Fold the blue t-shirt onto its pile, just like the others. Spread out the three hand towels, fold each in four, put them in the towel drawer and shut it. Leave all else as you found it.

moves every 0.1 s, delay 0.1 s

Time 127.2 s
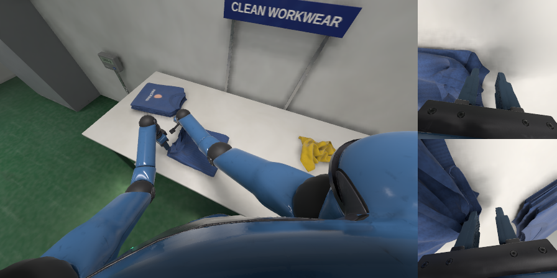C556 R455686406479586547416460536031e511619313 L434686363510599504420505560031e438633281 E485556

R501469491500500500505 L501469490506497500505
R500472493 L501472492506497500500
R500480495 L500480494506497500500
R500489498 L500490498
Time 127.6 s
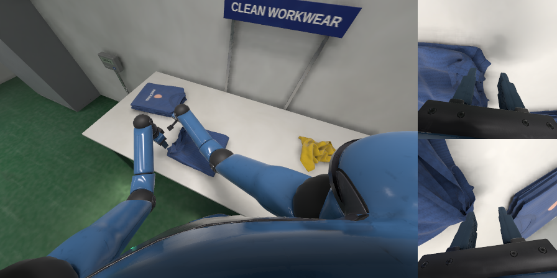C556 R455674403478585547416459536040e512624309 L434673360509598516417499556040e438638274 E485556

R500497499 L500497500501499500500
hold
hold
hold
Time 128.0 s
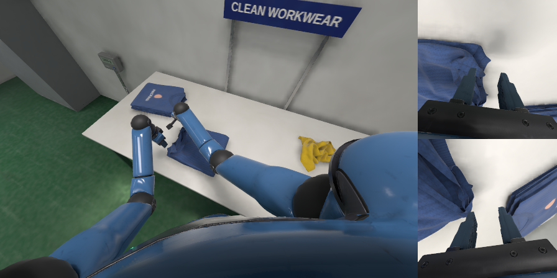C556 R455671402478586547416459536040e512624308 L434671359508598519416497554040e438638272 E485556

R504500498498499499500 L504500498500499500500
R509501496495499497503 L509501496499498499503
R516502494494499496500 L516502493499498499500
R522503492494499496505 L522503491499498500505
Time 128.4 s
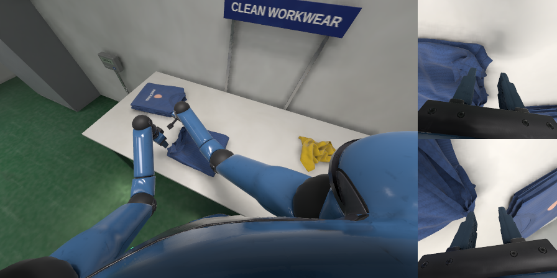C556 R457671401480588544415462536040e513624309 L436671358509598519415497553040e439639272 E485556

R528504490494499497500 L529503488499497500500
R533504488494499497507 L535503486500497500506
R538504486494499496500 L539505483500498500500
R540505485494499496500 L541505482499498500500
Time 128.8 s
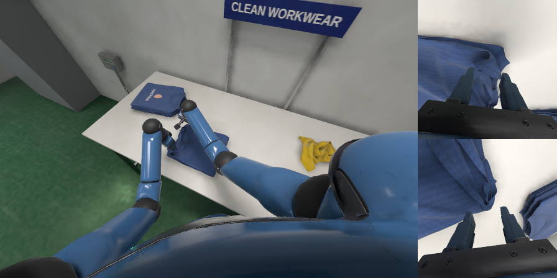C556 R468673397484592535413470538047e518628307 L449673353508598518413498550046e444641267 E485556

R542506485494499496500 L544505482499498499500
R544506485494499496503 L546506481499498499503
R545506484494499496500 L546506481499498499500
R545506484494499497500 L546505481499497499500
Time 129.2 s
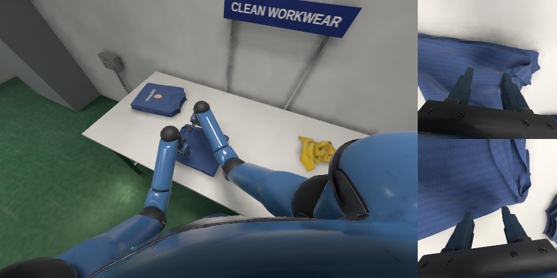C556 R487675390488596527410478539050e527634303 L468675345508598517412499547049e449644261 E485556

R543505484494499497500 L545505481
R541505485494499496503 L543505482500498500504
R538504486494500496500 L539505484500497500500
R535504487494500496500 L535505485499498499500
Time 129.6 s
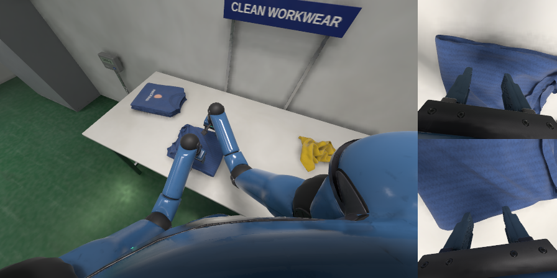C556 R506678383492598518409486539053e534638298 L487677337507598517410499543053e454645257 E485556

R530504490494499496500 L530504488499498499500
R524503491494499496503 L525503490499498499503
R517502493494499496500 L517502493499498499500
R511501495494499496500 L510501495499498499500
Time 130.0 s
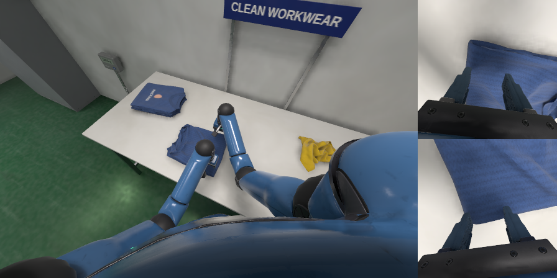C556 R519679378498600509408494539056e538639297 L501679331507598516408500540056e458644255 E485556

L505500498
hold
R500499500
hold
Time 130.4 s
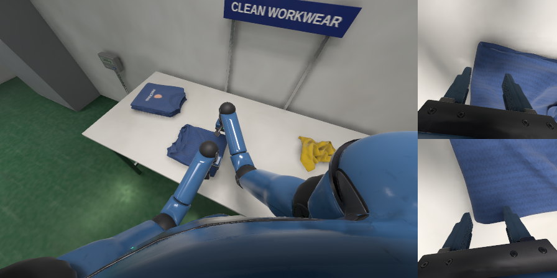C556 R522680376501600504408500538056e539639298 L504680330507599515408501538056e460644255 E485556

R501500500
R501504499 L500503500
R502508498 L501507499
R504512498 L501511499
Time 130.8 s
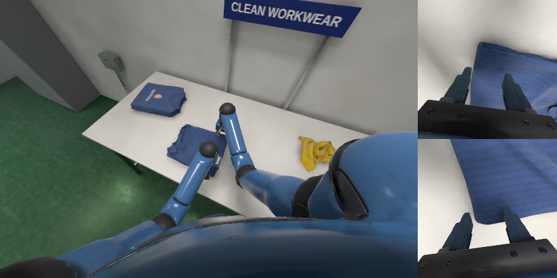C556 R523681376501600504408500538056e539639298 L504681330508599515408501538056e459644255 E485556

R505515498 L501514499
R504516498 L501515499
R503515498 L501514499
R502512499 L500512500
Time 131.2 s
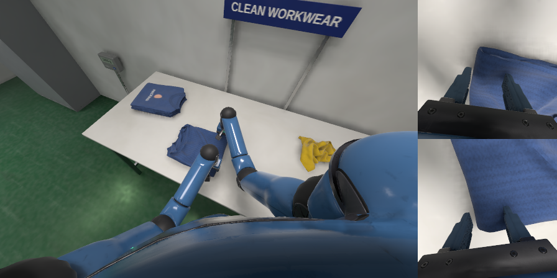C556 R524687375501600503408500538056e540640296 L505687330507599515408501538056e459645254 E485556

R501510500 L500511500
R500508500 L500508500
R500506500 L500506499
hold
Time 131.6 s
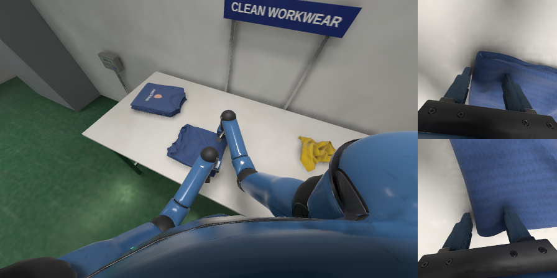C556 R525691376501600504408500538056e540640295 L505691330507599515408501538056e459645254 E485556

hold
hold
R500501500
R500501500499500499494 L500500501500500500494
L499500501
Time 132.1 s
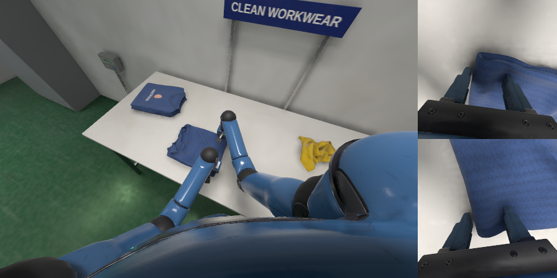C556 R525692376501600504408500538056e540640295 L505692330507599515408501538056e458645253 E485556

R499501500500500500488 L499501501500500500488
L499501500
R499500501500500500494 L499500500500500500487
R499500501 L499501501
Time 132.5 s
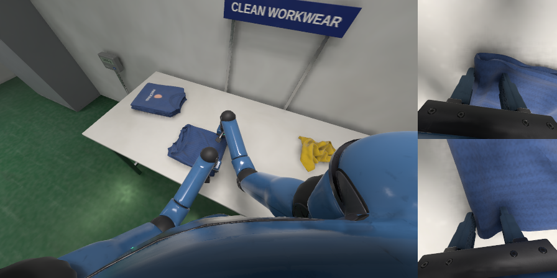C556 R524692376501600503408500538039e540640296 L504692330507599516408500538038e458645254 E485556

R499501501500500500493 L499501501500500500493
R499501501
R498501501500500500494 L499501501500499499494
L498501501
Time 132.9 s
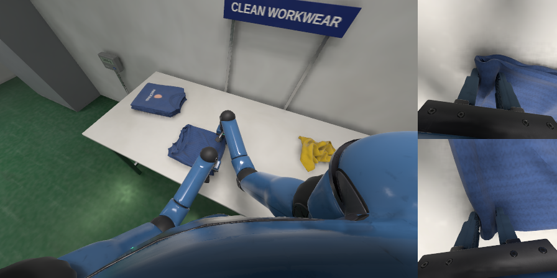C556 R524692376501600503408500538027e540640296 L504692330507598516408500538026e458645254 E485556

R499501501500500500493 L498501500500500500493
R499501501 L498501501
R499501501500500500493 L499501501500500500493
R498501501 L499501501
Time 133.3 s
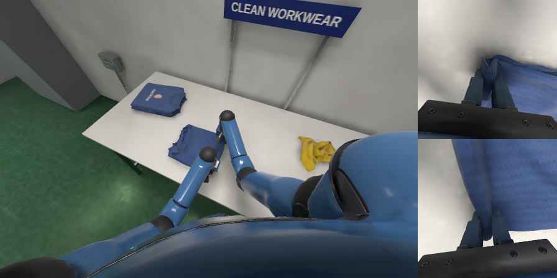C556 R523692376501600504408500538015e539640296 L503692331507598516407501538015e458645253 E485556

R498502501500500499493 L499502500500500500493
R499502501500500499493 L498502500499500500493
R499501501500499500495 L498502500499500500494
R499502501499499501495 L499502501500500500494
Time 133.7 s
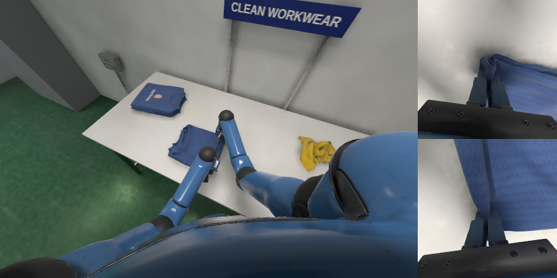C556 R523692376502600504408500538010e539640297 L503692331508598516408501538009e458645254 E485556

R499502501500500500495 L499502500500500500495
R499501501500500500495 L499502500500500500495
R499502501500500500495 L499502500499500500495
hold
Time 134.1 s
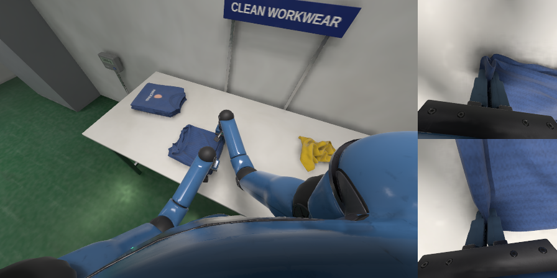C556 R523692377502600503407500538009e539640297 L502691331508598516408501538009e458645254 E485556

hold
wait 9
R498496501 L498497501
R497491501 L497492501
R496488502 L497489502
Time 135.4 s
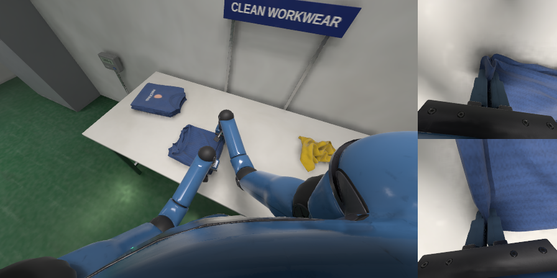C556 R522691377502600503408500538009e539640297 L502691331508598516408501538009e458645254 E485556

R497488502 L497488501
R498492501 L498492500
hold
hold
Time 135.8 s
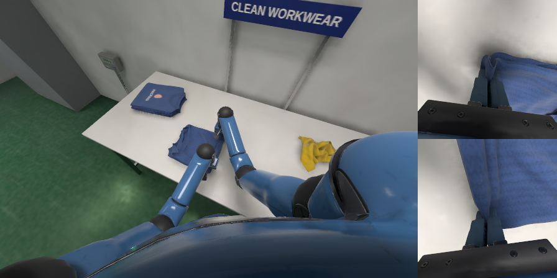C556 R521687377502600503408500538009e538639298 L501687331508599515408501538009e458645254 E485556

hold
hold
R500497500 L500497500
R500492500e500492500 L500492500e500492500
R500485500e500484500 L500485500e500484499
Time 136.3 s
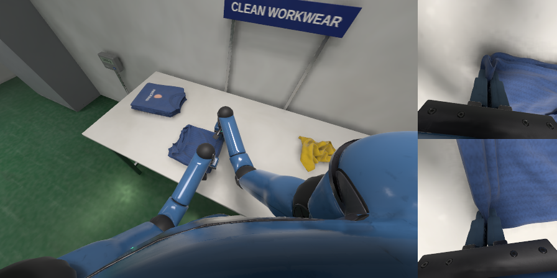C556 R521687377502600503408500538009e538639298 L501686331508599515408501538009e458645254 E485556

R500479500e500479500 L500480499e500480499
R500475499e500479501 L500475499e500479500
R500474500e500479501 L500474500e501479501
R500477500e500480501 L500477500e500480500
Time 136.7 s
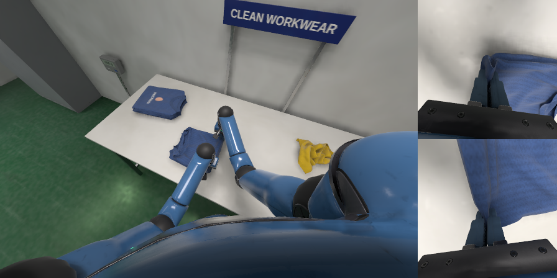C556 R521686377502600503408500538009e538638298 L501686331508599515408501538009e458644254 E485556

R500480500e500480500 L500480500e500480499
R500481500e500480500 L500481499e500480499
R500481500e500480500 L500481499e500480499
R500479499e500480500 L500479499e500480499
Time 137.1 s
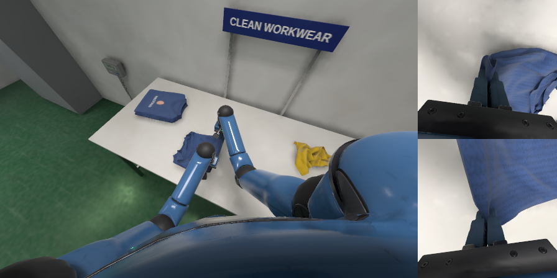C556 R521685377502600503408500538009e538639298 L501685331508599515408501538009e458645254 E485556

R500480499e500480500 L500480500e500480500
R500480500e500480500 L500480500e500480500
R500480500e500480500 L500480500e500480499
R500481500e500480500 L500481500e500480499
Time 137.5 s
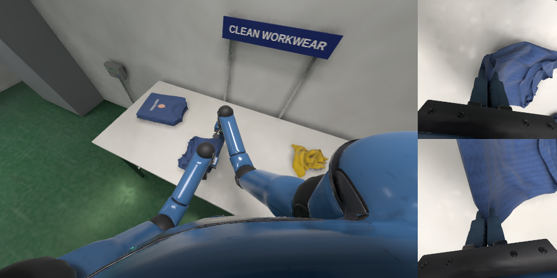C556 R521685377502600503408500538009e538638298 L501685331508599515408501538009e458644255 E485556

R500486500e501480499 L500486499e499481498
R500492500e501487499 L500493499e499488498
hold
hold
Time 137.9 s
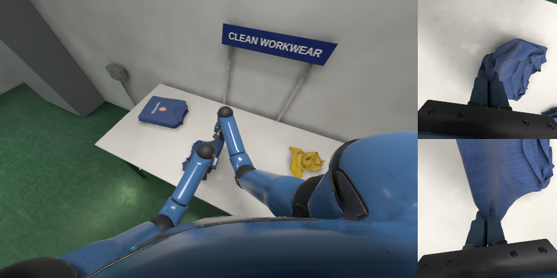C556 R521687377502600503408500538009e538639298 L501687331508599515408501538009e458645254 E485556

hold
hold
hold
hold
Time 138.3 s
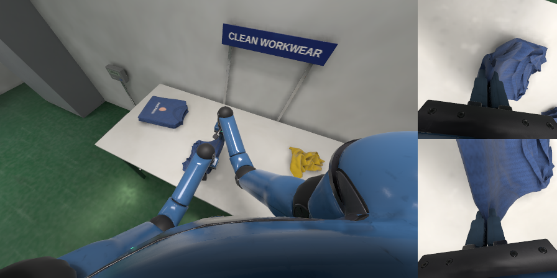C556 R521687377502600503408500538009e538639298 L501687331508599515408501538009e458645254 E485556

hold
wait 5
R501495501502500501500 L501495501501500499500
R502489502505500503500 L503489502501500497500
R504482503506500503500 L504482503501500496500
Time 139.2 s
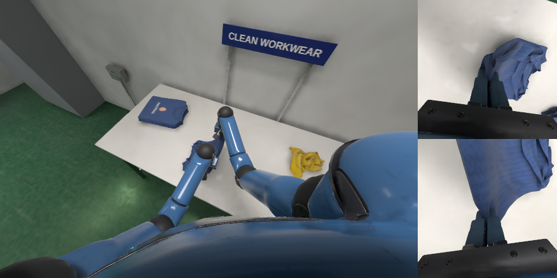C556 R521686377501600504408499538009e538639298 L501686331508598516408502538009e458645254 E485556

R506475505506500503500 L506475504501500497500
R507469507506499503500 L508469506501500497500
R509466508505499503500 L509466507501501496500
R510464509505500503500 L510464508500501496500
